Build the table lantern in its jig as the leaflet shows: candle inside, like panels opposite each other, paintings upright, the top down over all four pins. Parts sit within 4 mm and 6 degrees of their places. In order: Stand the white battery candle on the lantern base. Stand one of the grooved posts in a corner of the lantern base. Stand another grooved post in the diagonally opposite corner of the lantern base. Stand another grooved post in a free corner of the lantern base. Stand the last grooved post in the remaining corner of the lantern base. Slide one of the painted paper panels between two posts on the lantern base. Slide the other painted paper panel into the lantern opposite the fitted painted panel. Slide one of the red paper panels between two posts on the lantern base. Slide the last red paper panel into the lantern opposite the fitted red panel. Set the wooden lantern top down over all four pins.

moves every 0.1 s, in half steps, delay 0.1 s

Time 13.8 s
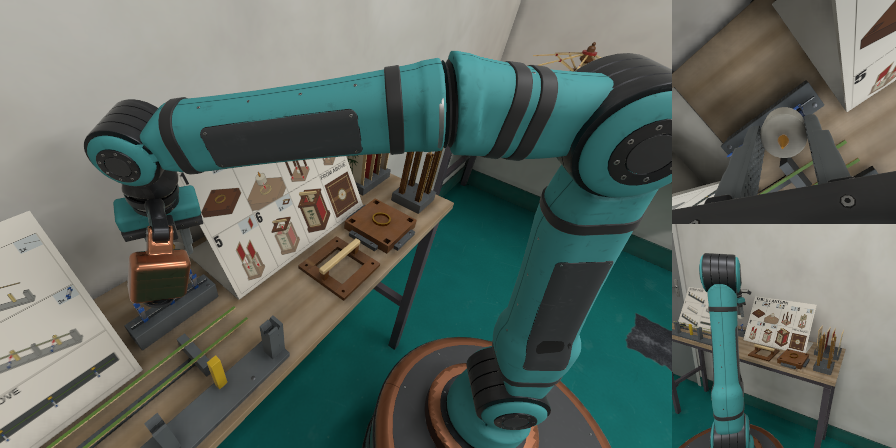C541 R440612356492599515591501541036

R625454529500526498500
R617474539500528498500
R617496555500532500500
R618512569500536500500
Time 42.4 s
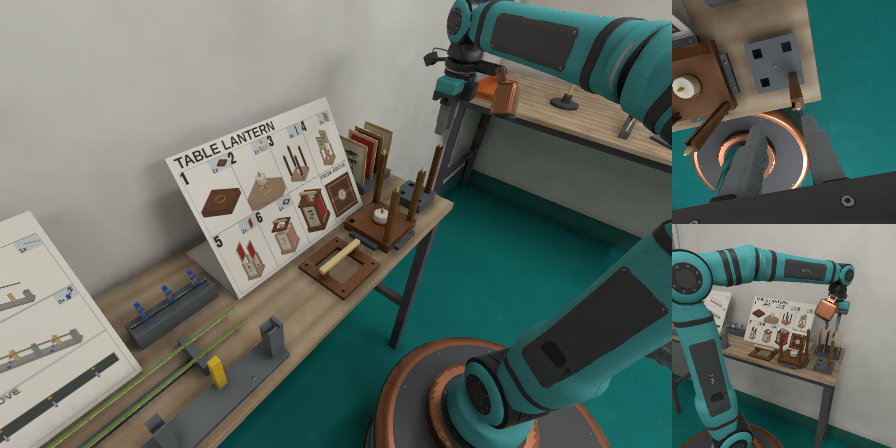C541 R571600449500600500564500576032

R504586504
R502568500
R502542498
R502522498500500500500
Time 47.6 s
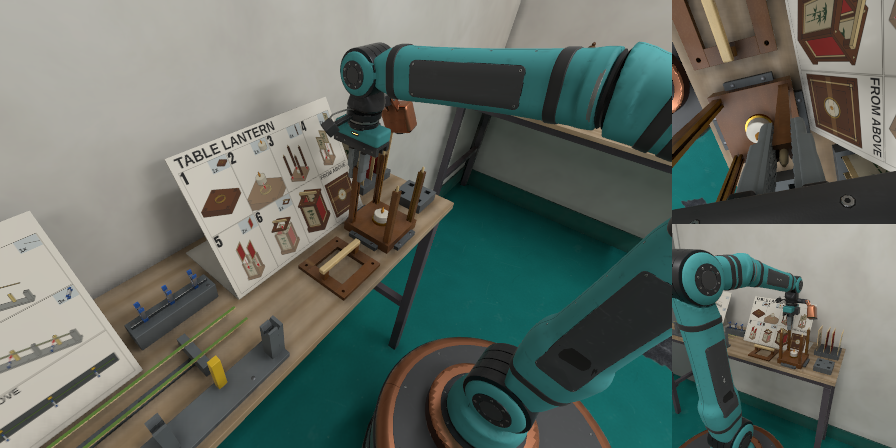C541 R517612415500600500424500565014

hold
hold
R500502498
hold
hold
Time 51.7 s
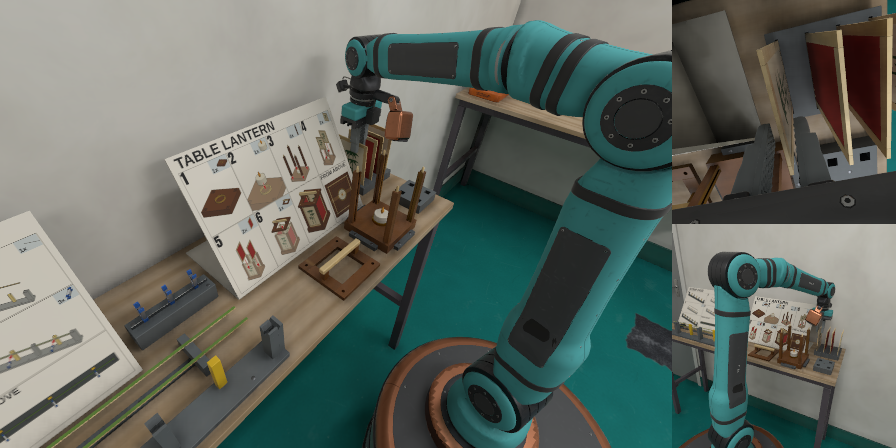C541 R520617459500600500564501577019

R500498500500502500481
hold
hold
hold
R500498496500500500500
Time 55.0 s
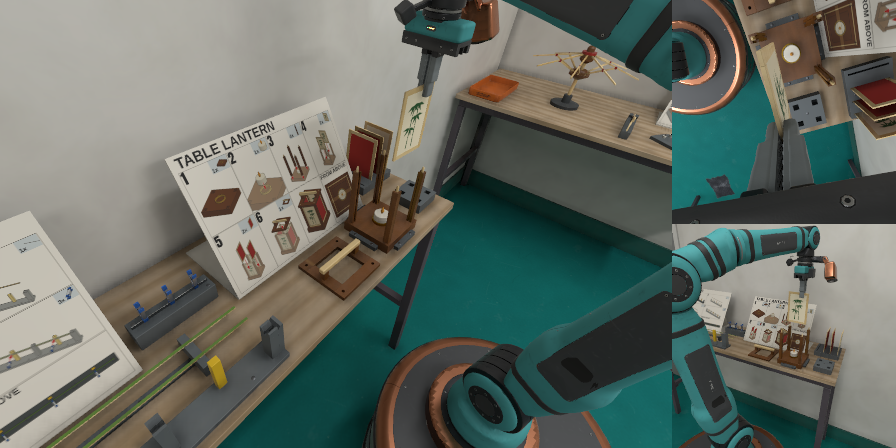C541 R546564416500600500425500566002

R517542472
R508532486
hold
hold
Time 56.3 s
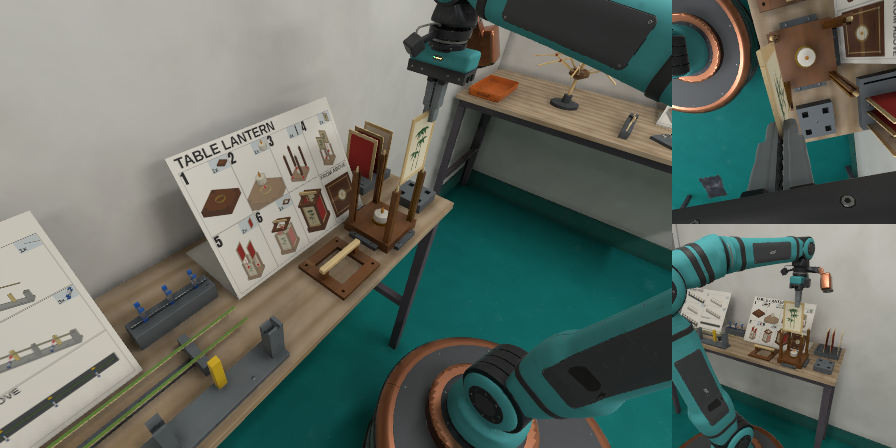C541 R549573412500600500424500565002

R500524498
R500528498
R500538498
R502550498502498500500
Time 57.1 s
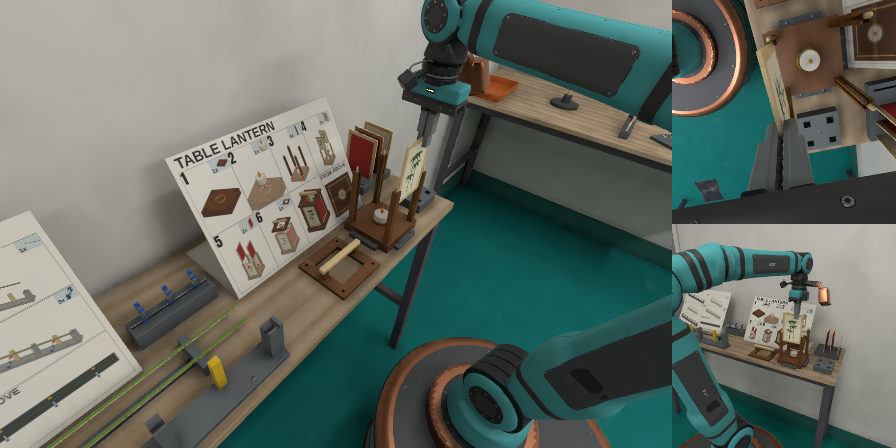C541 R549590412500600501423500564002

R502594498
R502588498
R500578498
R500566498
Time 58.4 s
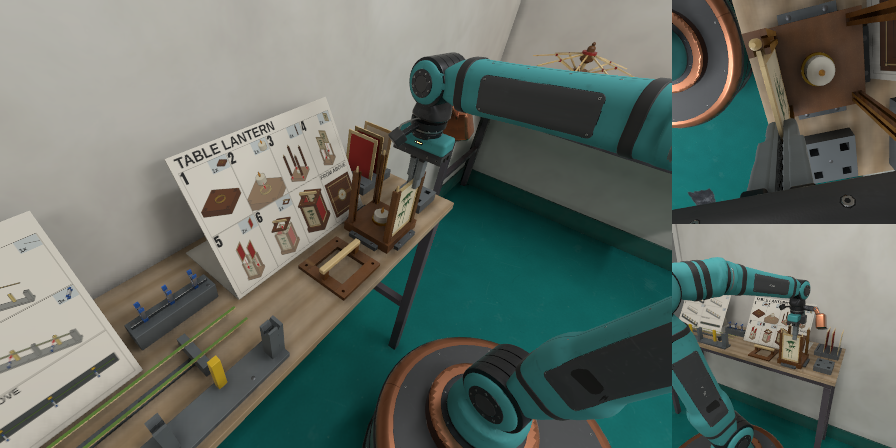C541 R549612412500600501423499564014

hold
hold
hold
R502474500
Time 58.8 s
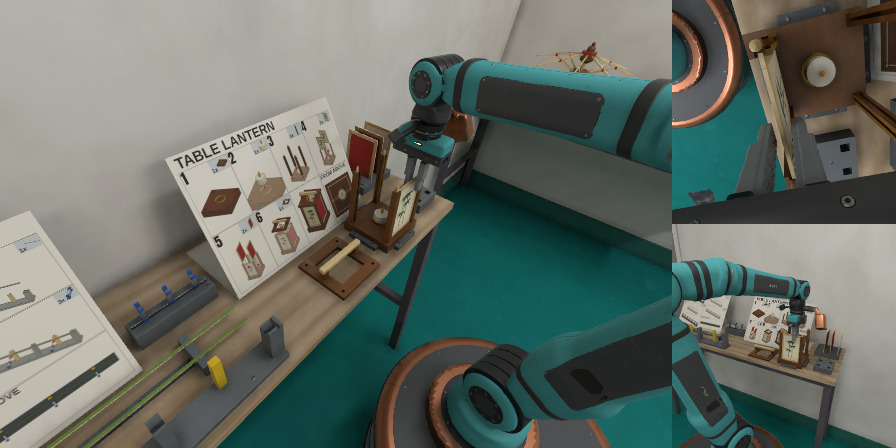C541 R549612412500600501423499564015

R502452502
R500430510
R497426522500502500500
R495442534500516500500
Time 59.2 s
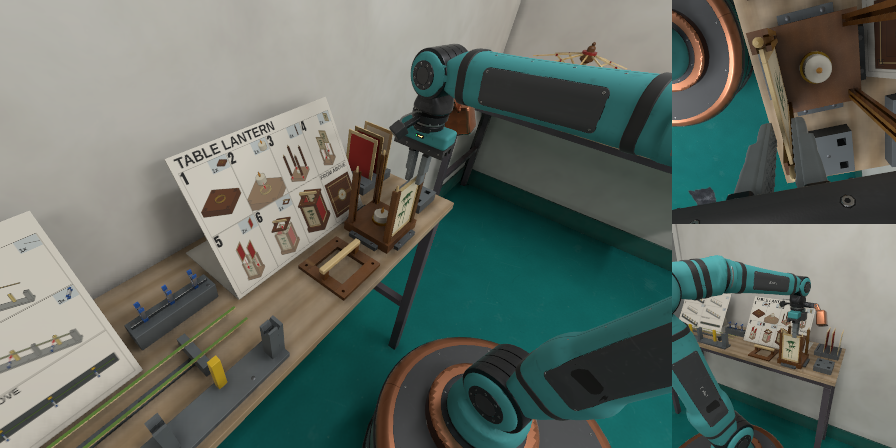C541 R549605413500600501423499564015

R493464544500532500510
R490486564500550500500
R486498590500564500500
R483506616498576500500
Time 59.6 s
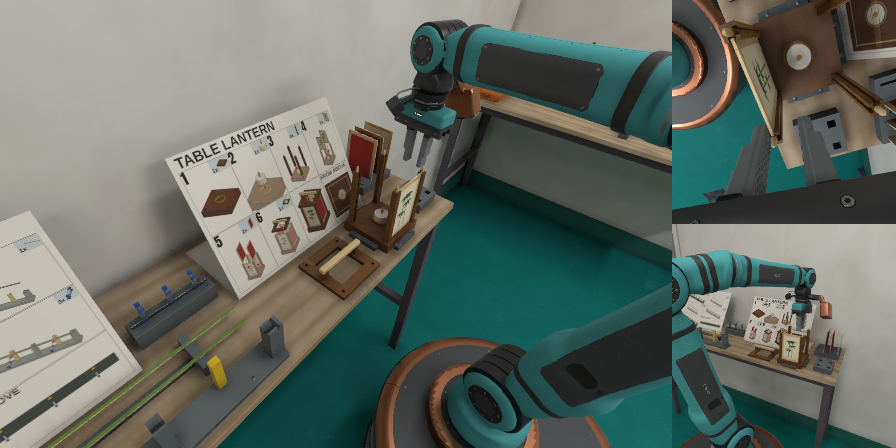C541 R547600421500600501436499577025

R481508634498584500500
R478510644500588500500
R478512648500590500500
R476512649502590500500
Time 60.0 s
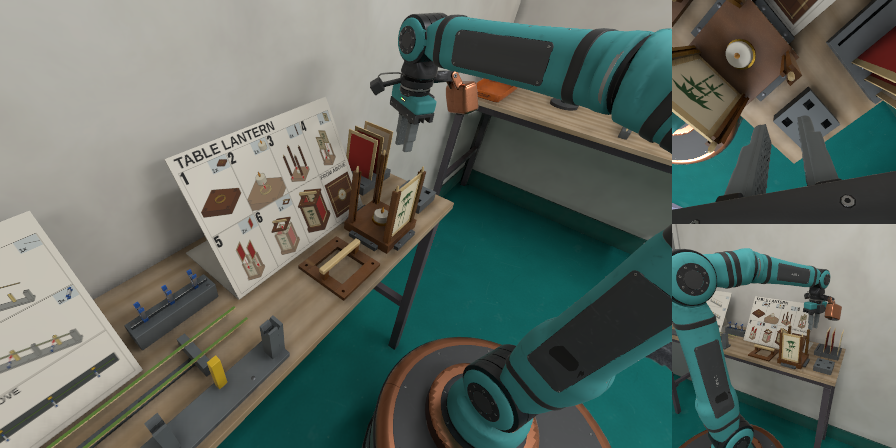C541 R543601444500600500482500598025

R476512649500592500500
R476512647500592500500
R479512642500590500500
R481512624502582500500
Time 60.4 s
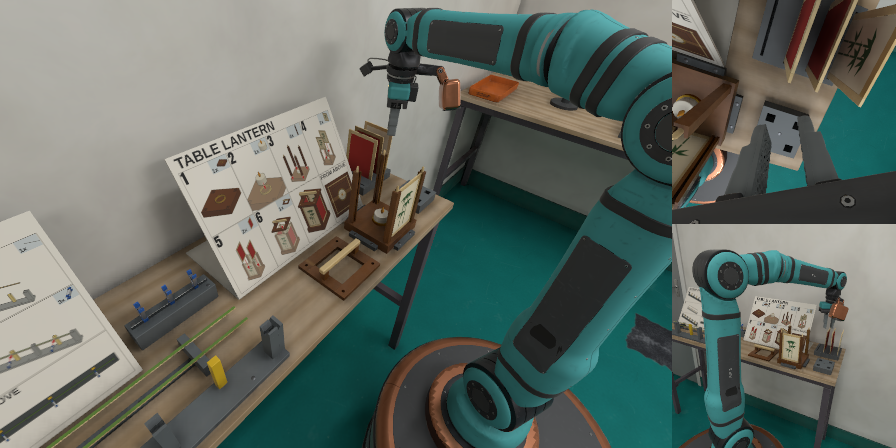C541 R540603465500600499526501596025

R483512602502572500500
R488516576502554500500
R491526556502536500500
R493546538
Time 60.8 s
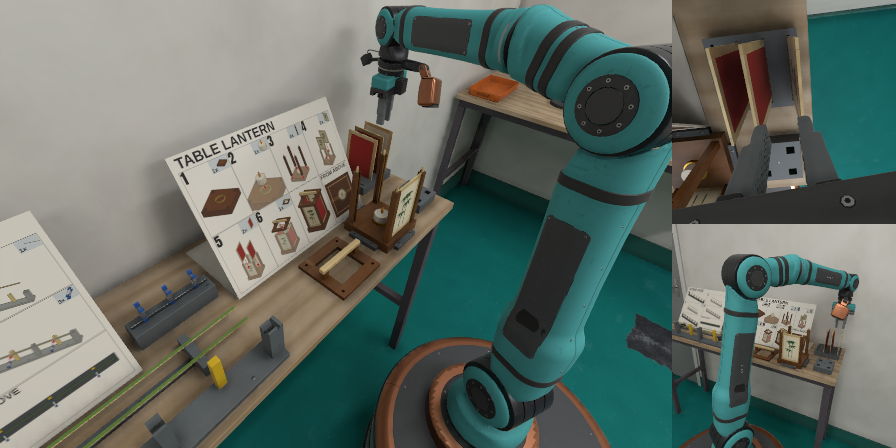C541 R537606482500600500562500579025

R495564524
R498568510
R500562504
R500540500
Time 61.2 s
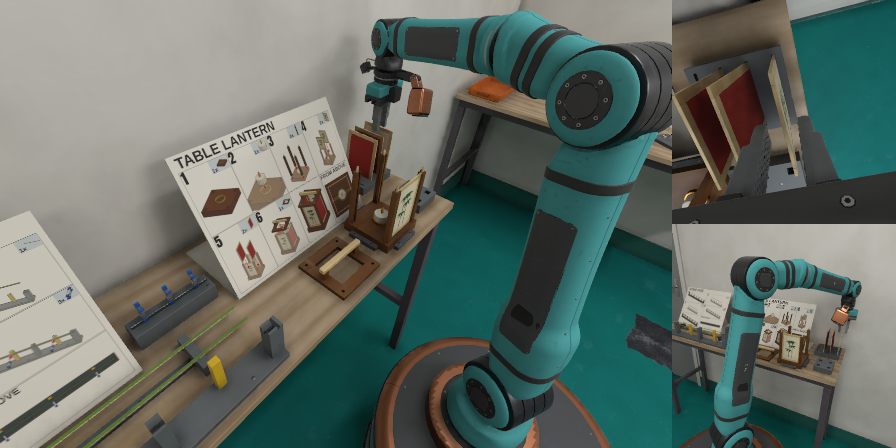C541 R537617486500600500564500576025

hold
hold
hold
hold
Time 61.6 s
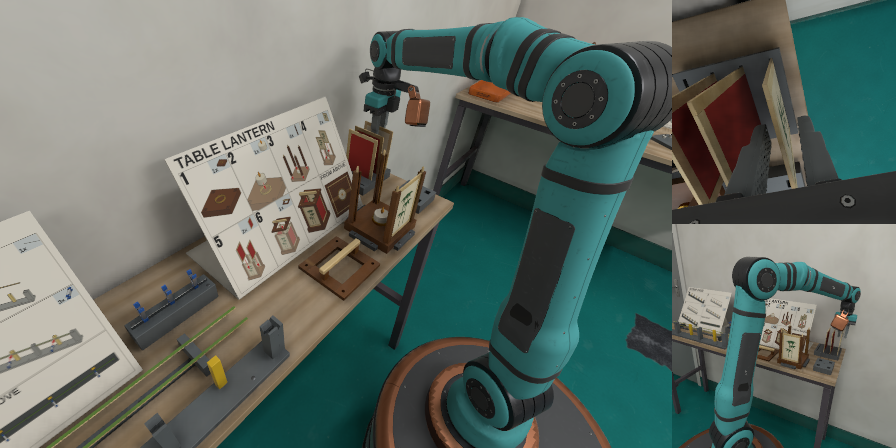C541 R537620486500600500564500577025

hold
R500498496
hold
R498498496
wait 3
R500496498500500500475
hold
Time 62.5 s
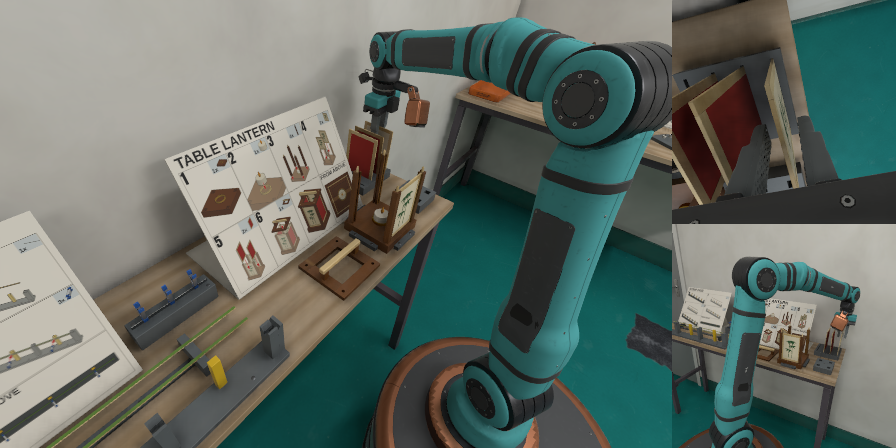C541 R536620486500600500564500577025

hold
hold
hold
hold
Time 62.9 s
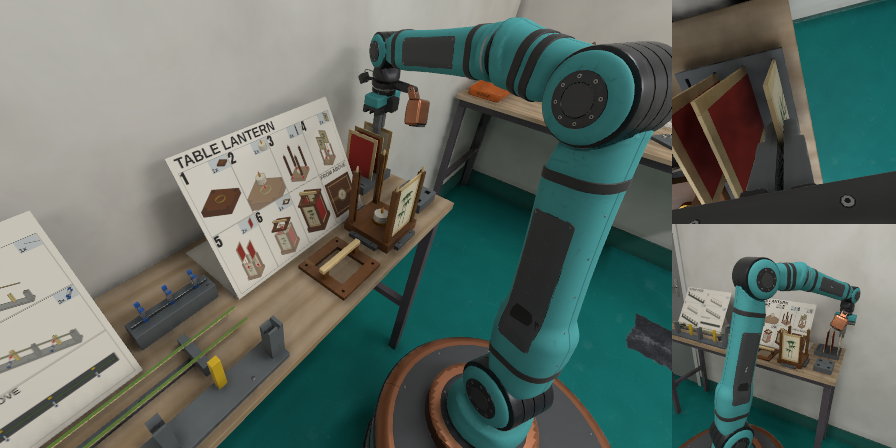C541 R536620485500600499564501577003

R502478498
R502456498
R502428498
R502406500
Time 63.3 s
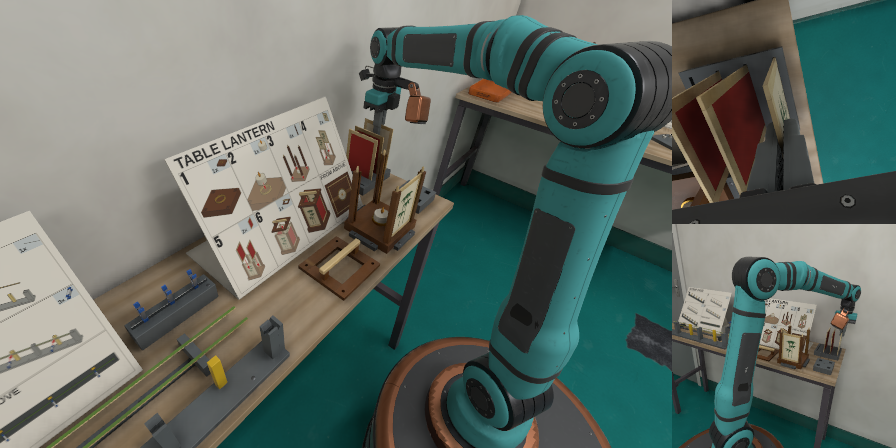C541 R536613485500600500564500576003

R502386500
R500368496
R498360490
R496360482
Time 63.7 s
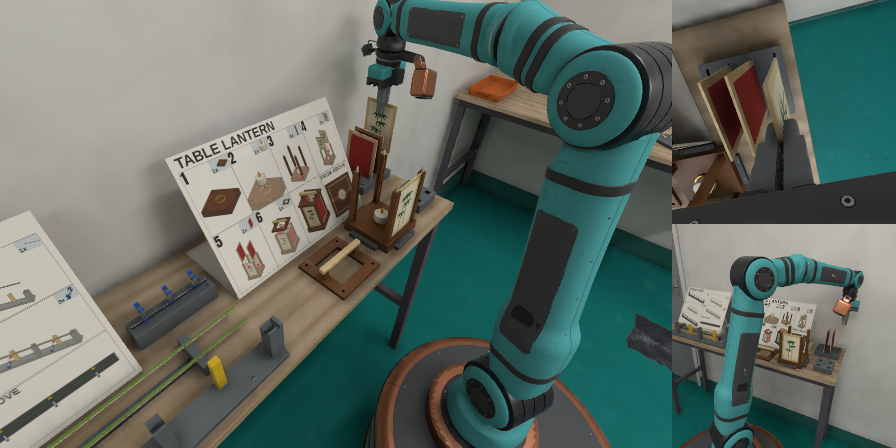C541 R537596485500600500564500577003

R495382472
R493406462500496500500
R493432456500480500500
R491450450500458500500
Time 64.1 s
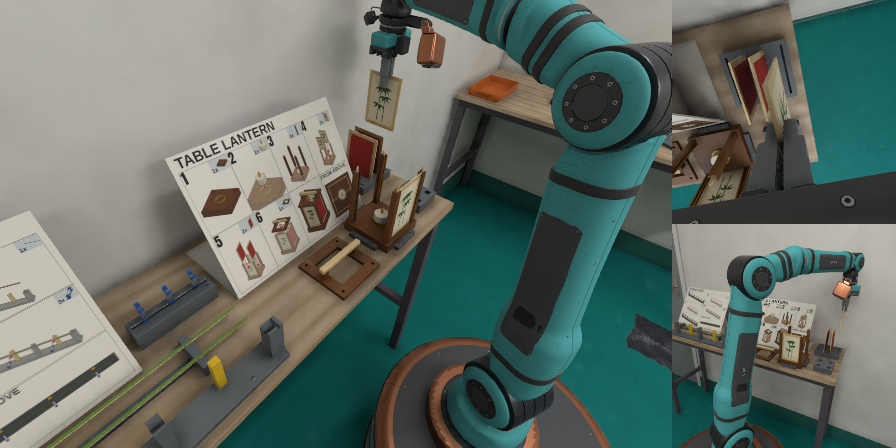C541 R536580481500600500562500578003

R488458430500434500500
R482464408500414500500
R479466381500402500500
R477470365500396500500
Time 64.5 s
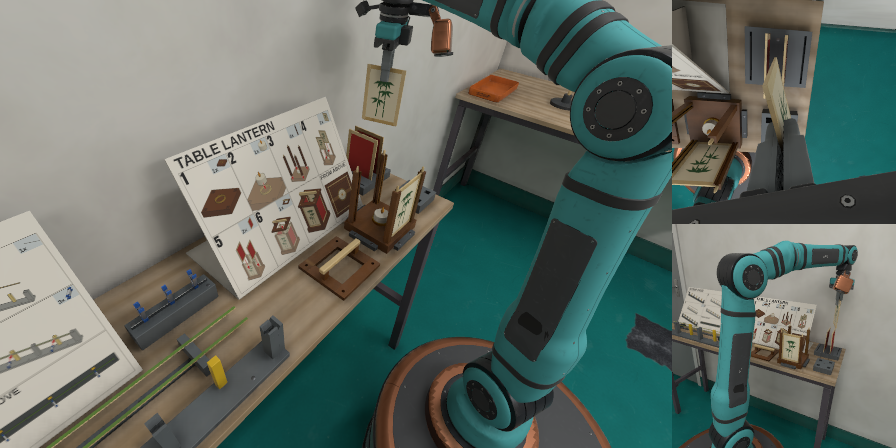C541 R533574468500600500526500597003

R476474357500394500500
R476478355500394500500
R475478359500396500500
R477480367500402500500
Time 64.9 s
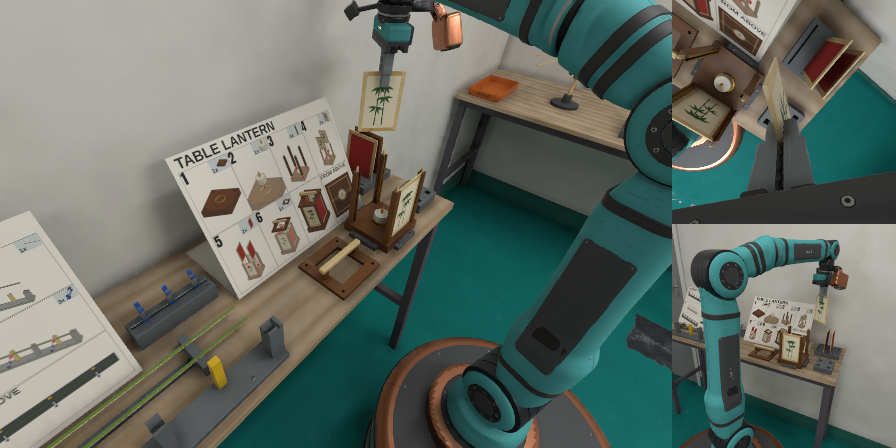C541 R529570446500600501468499595003

R481484389498410500500
R486490414498422500500
R490496436498442500500
R491506450500462500500
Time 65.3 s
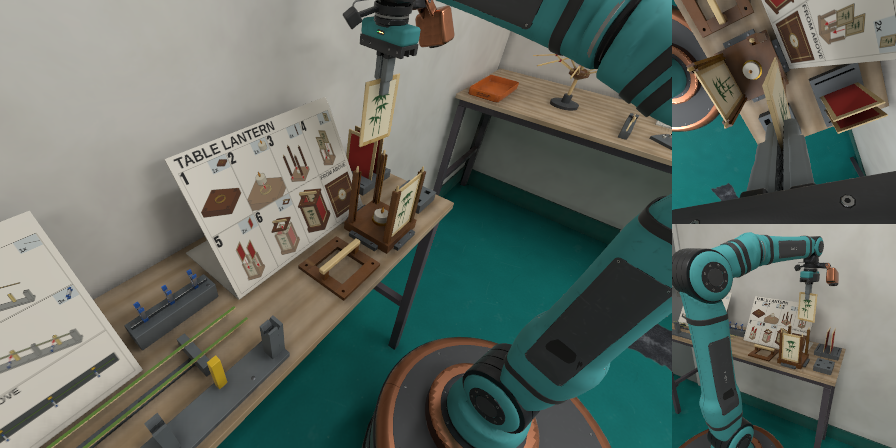C541 R526569431501600501430500571003

R495518460500480502500
R497528470500490502500
R498526482
hold
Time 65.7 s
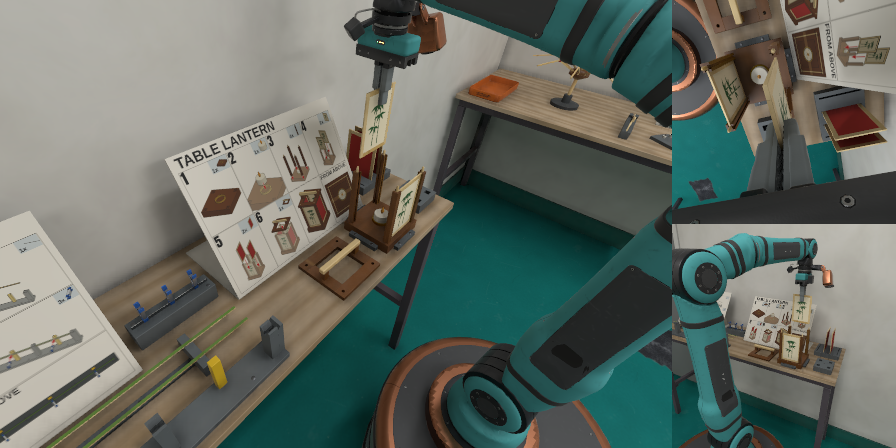C541 R525573426500600500424500565003

hold
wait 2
R502502500
R504508500
R504514500
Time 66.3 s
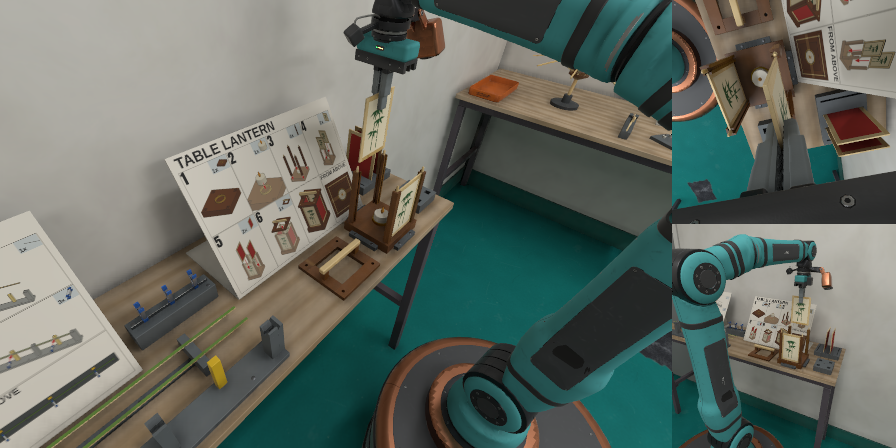C541 R525573425500600500424500565003

R502516498
R502518498
R502522498
R502524498
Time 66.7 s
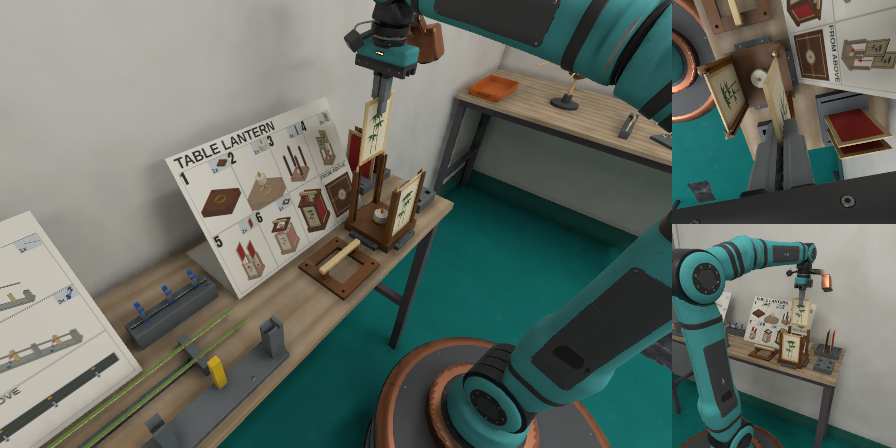C541 R526576426500600500424500565003

R502528498
R500538498
R500550498
R500566500
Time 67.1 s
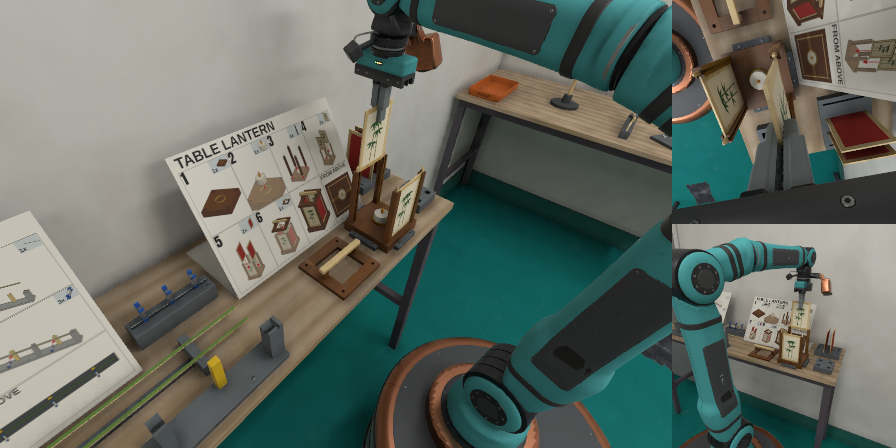C541 R526583425500600500424500565003

R502578500
R502590498
R502594498
R502594498
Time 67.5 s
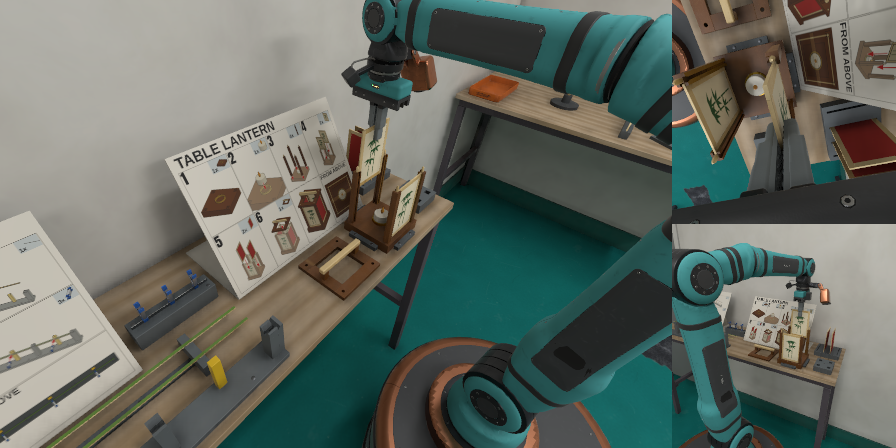C541 R526596426500600500424500565003

R500590498
R500578498
R500566498
R502552498
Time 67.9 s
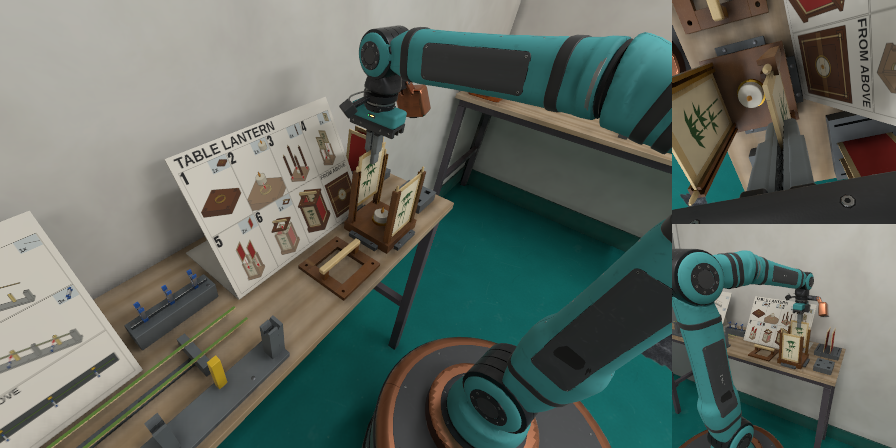C541 R526610426500600500424500565003

R502540498
hold
R502510498
hold
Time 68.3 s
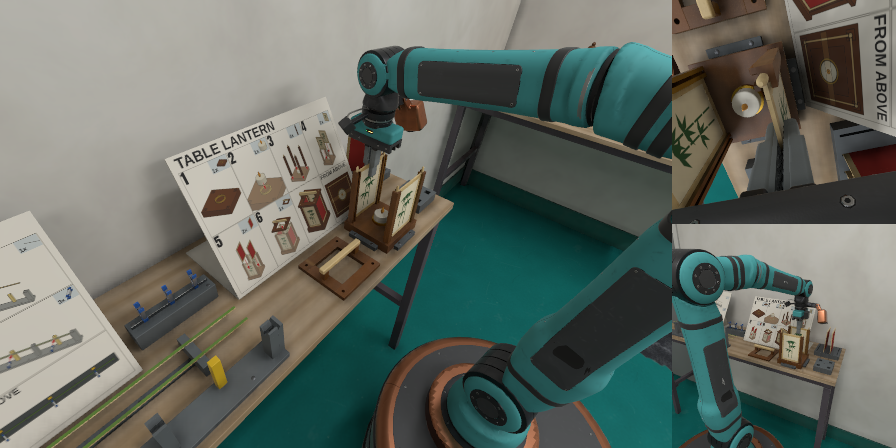C541 R526615426500600500424500565003

hold
hold
R502502498500500498512
hold
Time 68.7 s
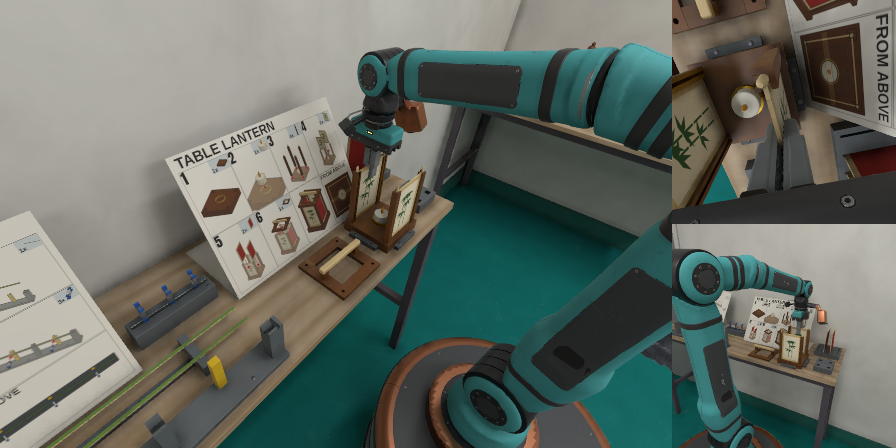C541 R526615426500600501424499565004

hold
hold
R500496500
hold
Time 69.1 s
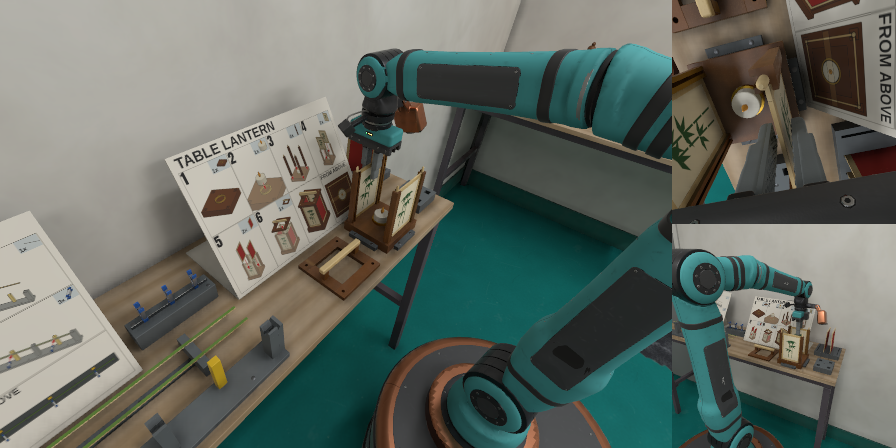C541 R526615426500600500424500565015

hold
hold
R502498498
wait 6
R502476498
R502454500
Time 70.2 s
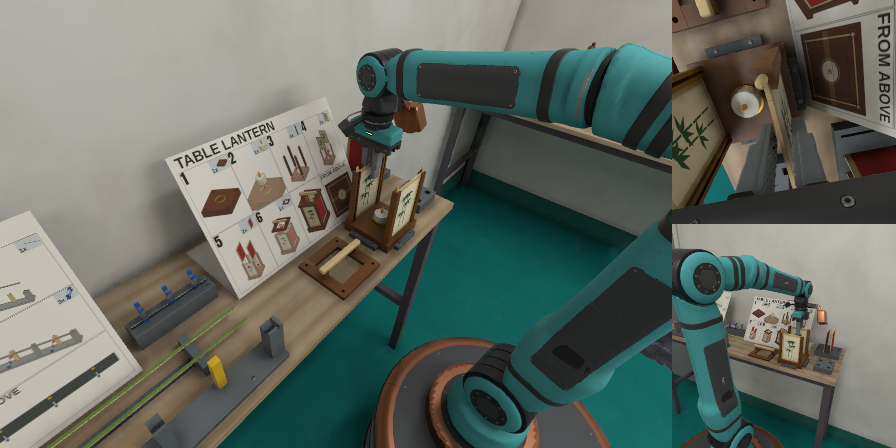C541 R526615426501600500424500565015

R502434508
R502428518500502500500
R501442526500514500500
R499460532500530500505
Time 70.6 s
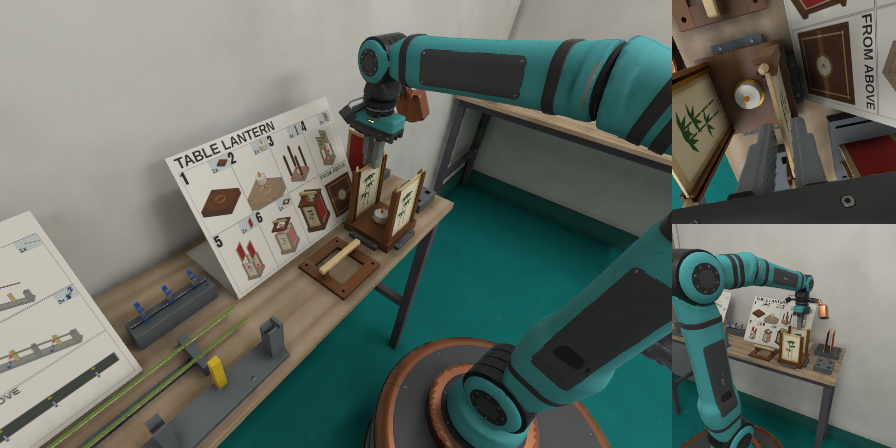C541 R526606427500600501424500565015

R501480546500556500500
R498492564500578500500
R498502586500594500500
R498504600500604500500
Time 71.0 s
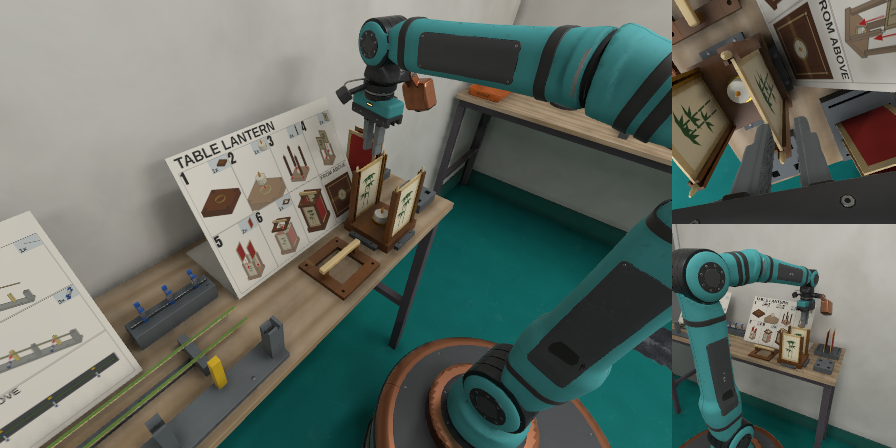C541 R526602435501600500447500585020

R499506608500610500500
R499506610500612500500
R497506610502612500500
R497508608502608500500
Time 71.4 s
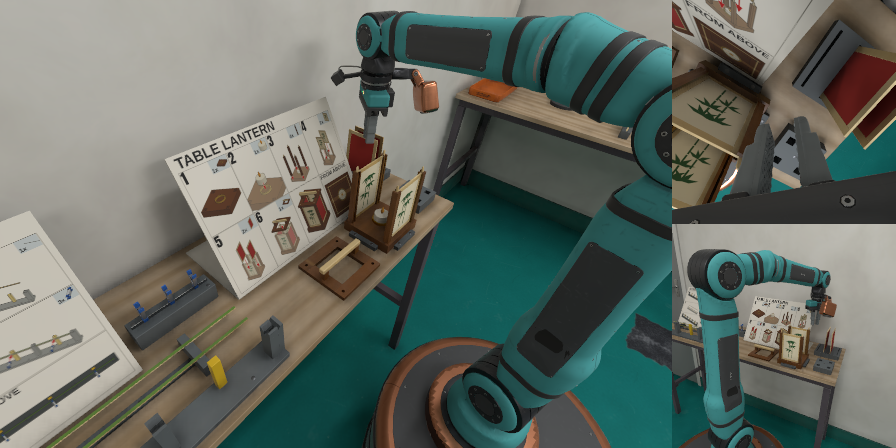C541 R525604454500600500512500599020

R498510590502600500500
R500512570500586500500
R501518552500562502500
R499528540500540502500
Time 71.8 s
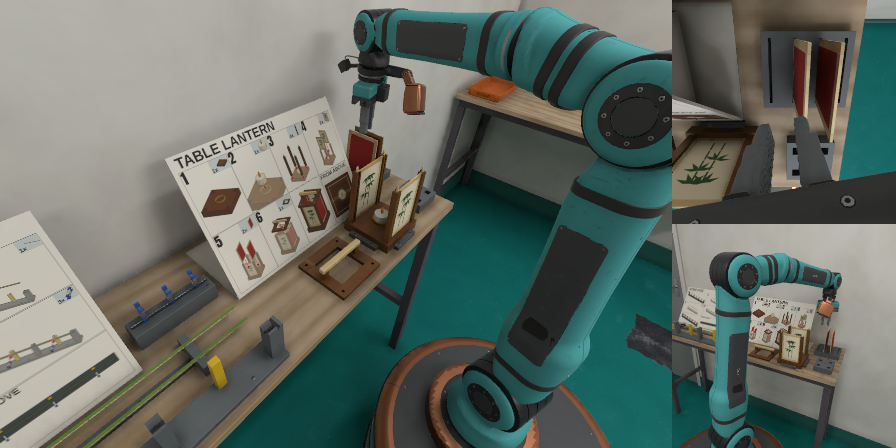C541 R525605466500600500555500584020

R499546528
R500562518
R500566508
R502558500
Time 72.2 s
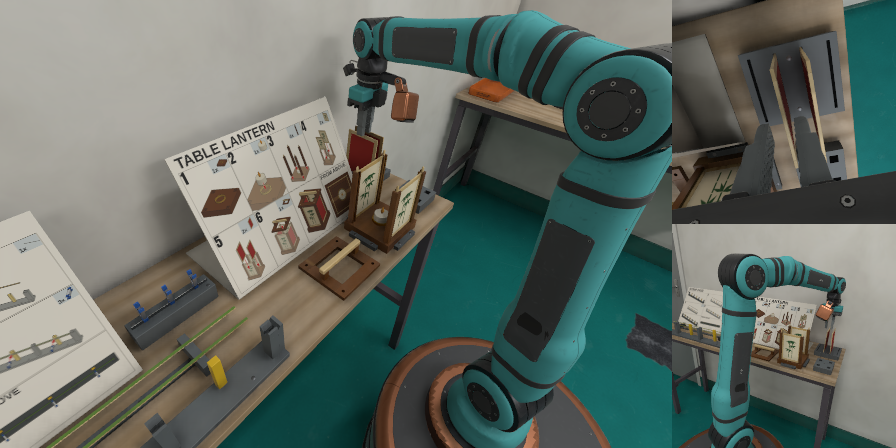C541 R524615471500600500565501576020

R500536498
hold
R500506498
hold
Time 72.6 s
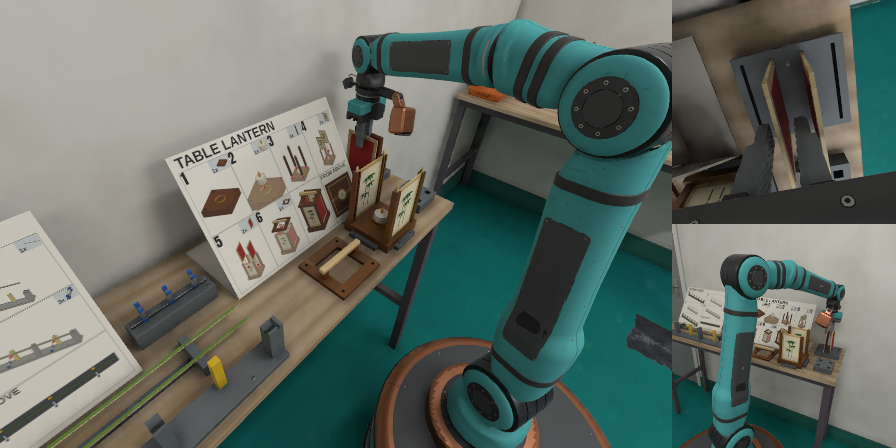C541 R524619471500600500565500576020

hold
hold
R500496498500500500480
hold
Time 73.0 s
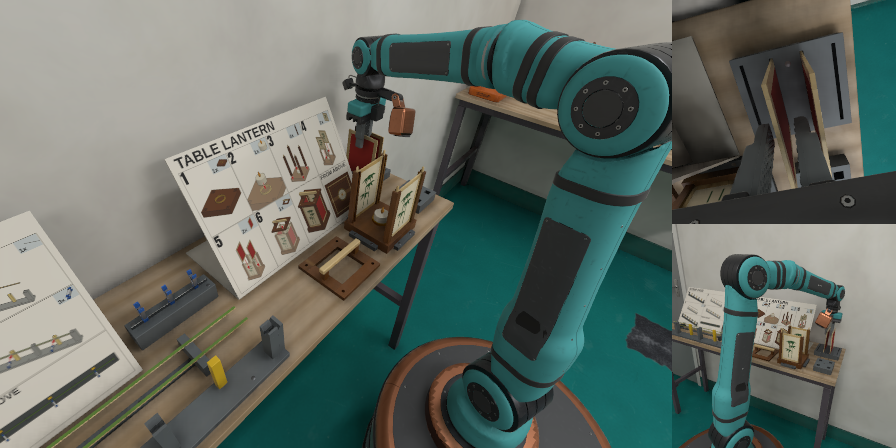C541 R524620471500600500565500576019

hold
hold
R502498500502500498500
hold
hold
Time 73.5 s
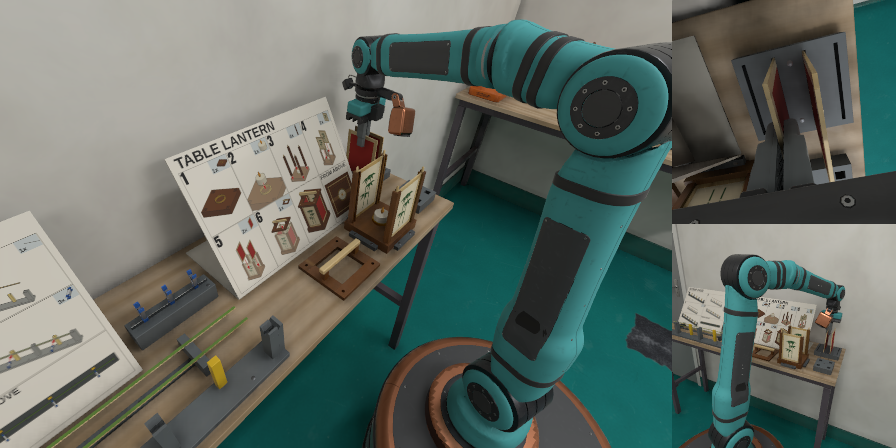C541 R524620471499600499565501576003

hold
R502480500
R504458500
R504432498
R506414494
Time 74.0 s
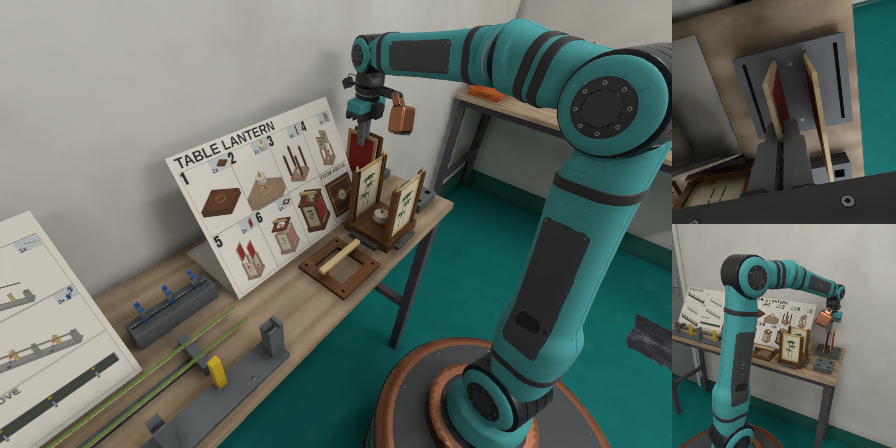C541 R524615471499600499565501576003

R510396482
R515382466
R523382445
R532388427
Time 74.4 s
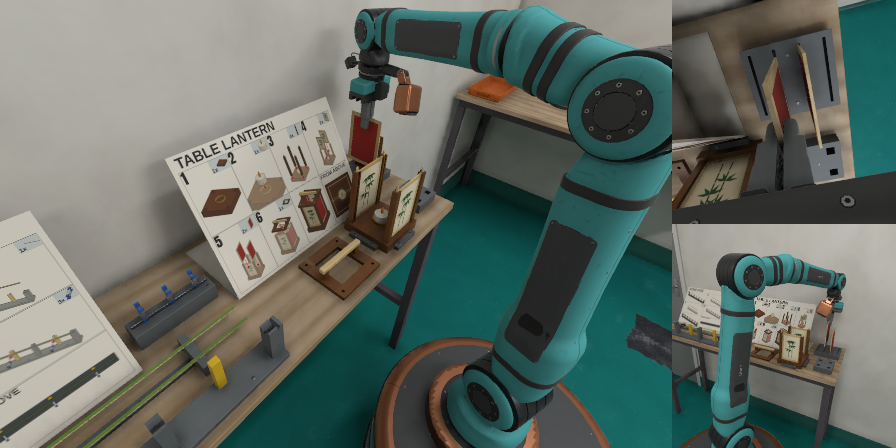C541 R526598467500600500565500576003

R540400409
R544412399
R549422391
R551426389
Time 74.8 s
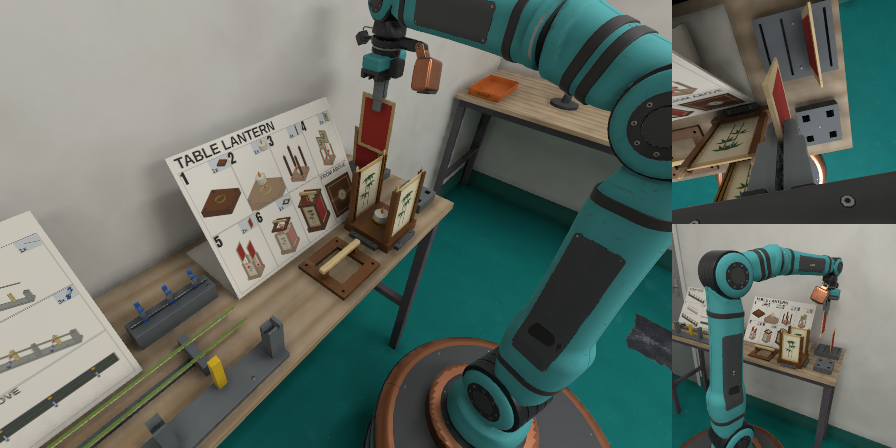C541 R532585455500600500565500576003

R551426387
R551430389
R546442399
R540458413
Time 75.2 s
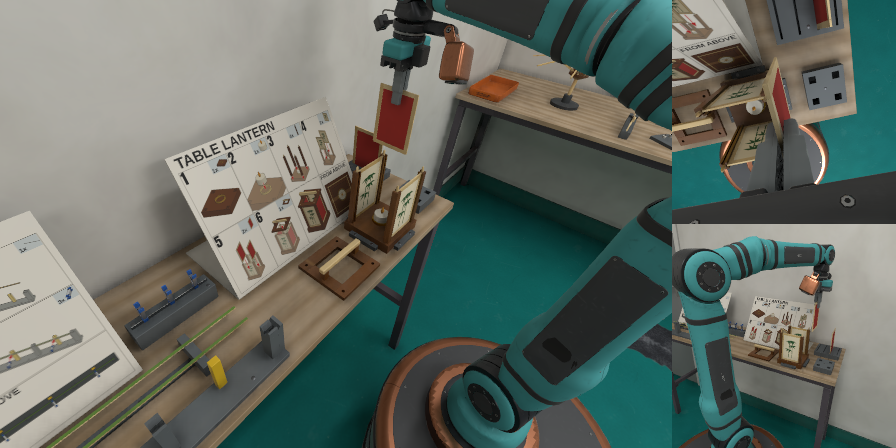C541 R540574437500600501565500576003

R528484437
R517508458
R511516478
hold
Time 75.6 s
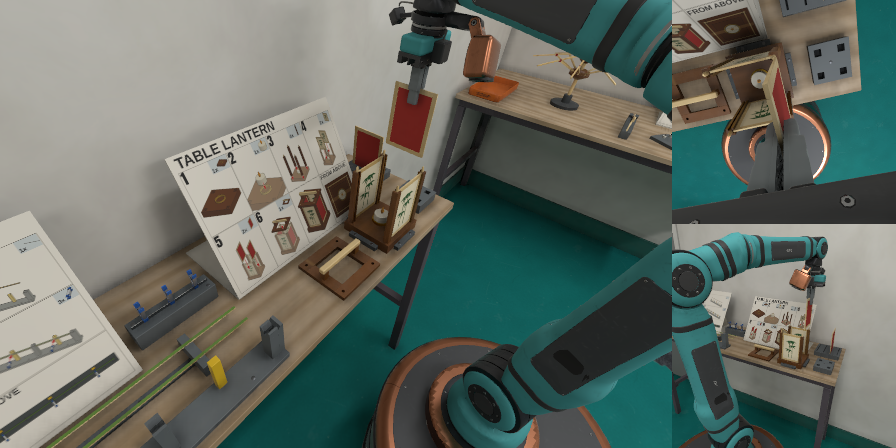C541 R544572428500600500565500576003

hold
R502500496
hold
hold
hold
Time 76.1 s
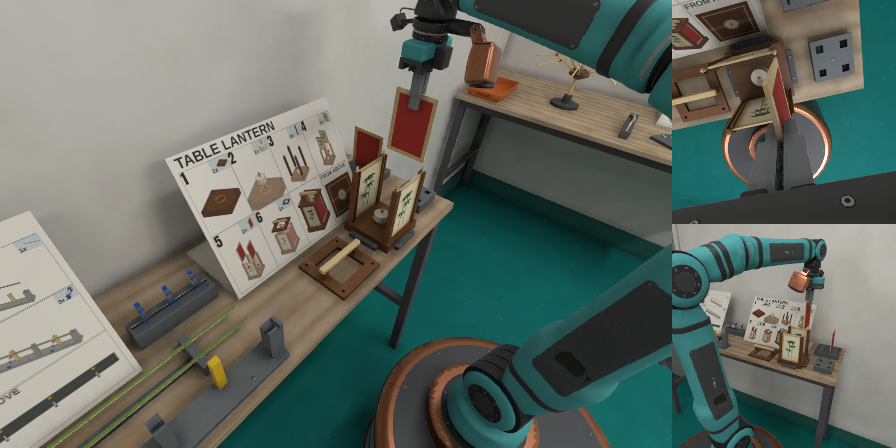C541 R545573427500600500565500576003

R500502498
R500508498
R500512498
R500516498
R500518498
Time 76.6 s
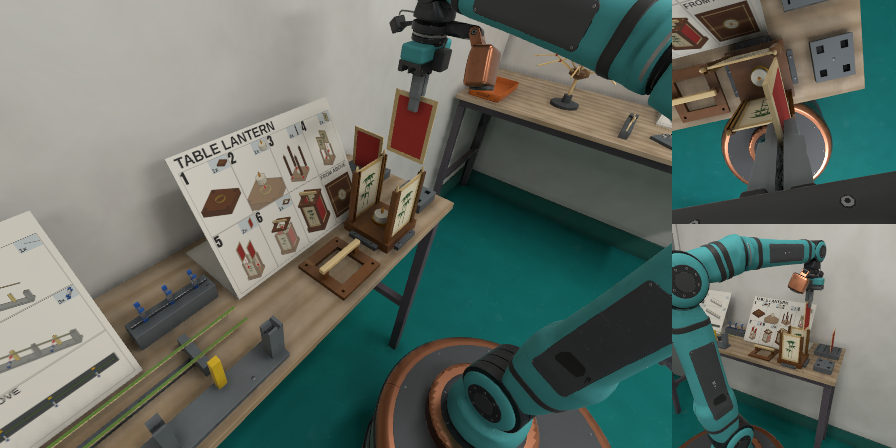C541 R544575427500600500565500576003

R500522498
R502524498
R502528498
R502538498
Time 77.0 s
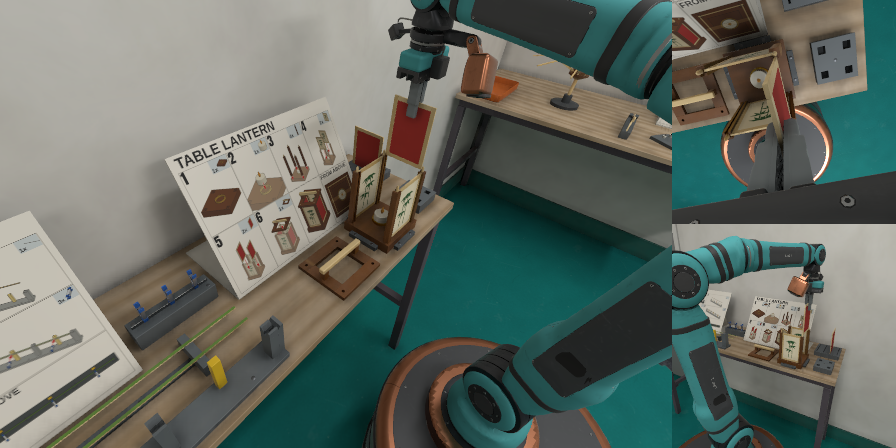C541 R544578427500600500565500576003

R500550500
R500566498
R500578498
R502590498
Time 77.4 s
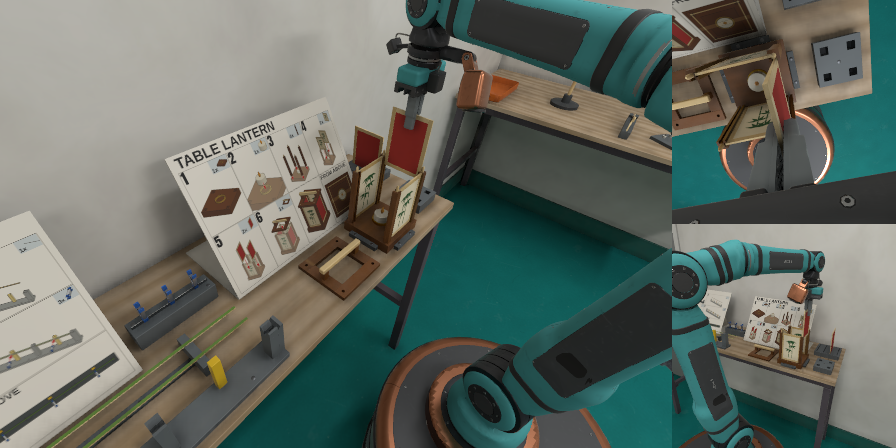C541 R544587427500600500565500576003

R502594498
R502594498
R502588498
R502578498
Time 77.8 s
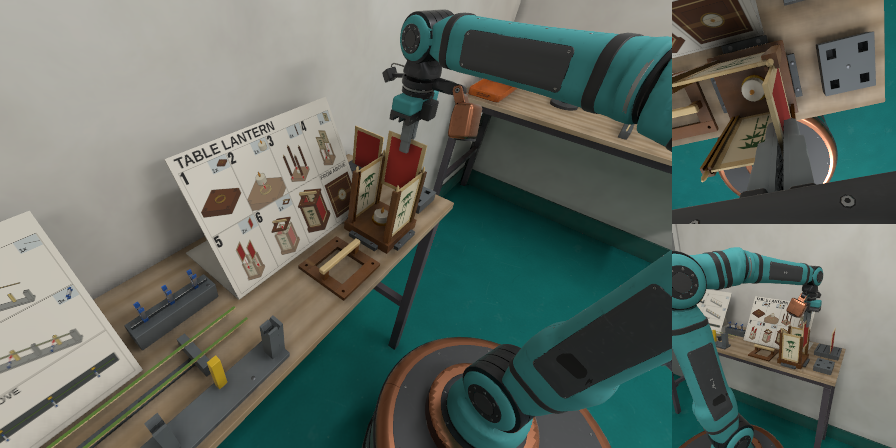C541 R544602427500600500565500576003

R502566498
R500552498
R500538498
R500524498
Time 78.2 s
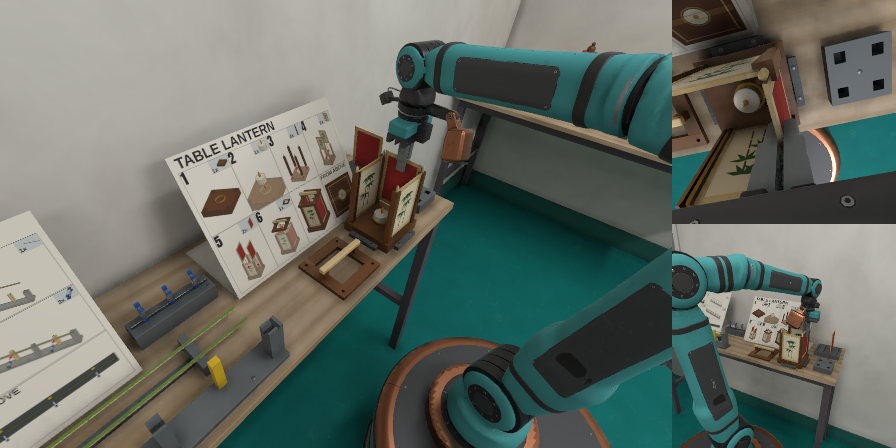C541 R544613427500600500565500576003

hold
hold
hold
R502502498500500500512
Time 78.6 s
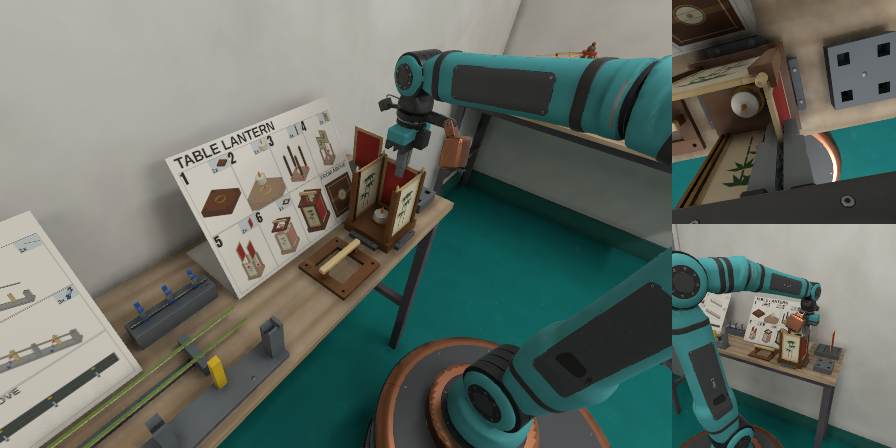C541 R544615427500600500565500576003

hold
hold
hold
hold
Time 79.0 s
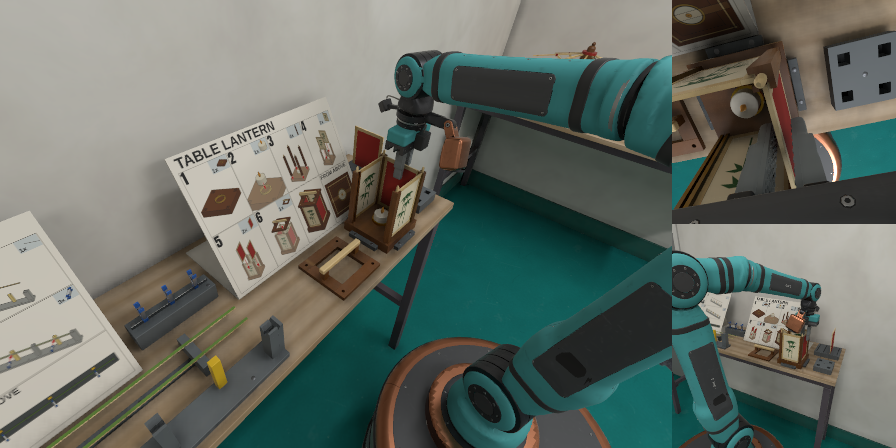C541 R544615427500600500565500576015

hold
R500474500
R500448502
R496426514
R489420534500500500505
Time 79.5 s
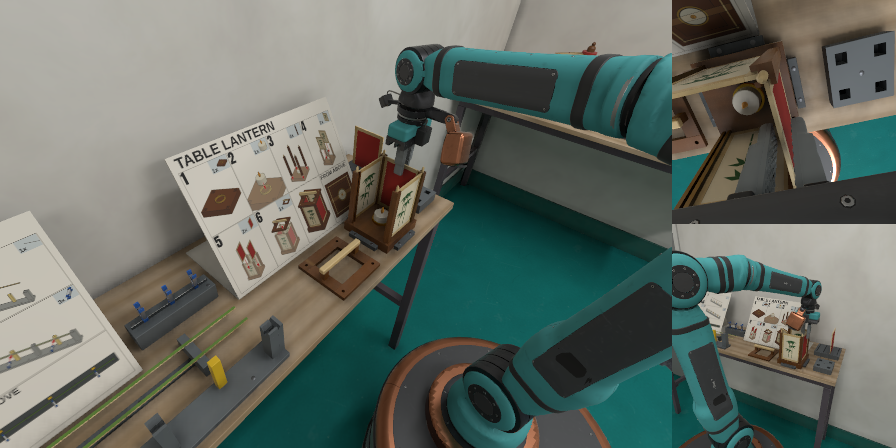C541 R544608428500600500565500576015

R478438569
R469462603
R461482629
R459492641
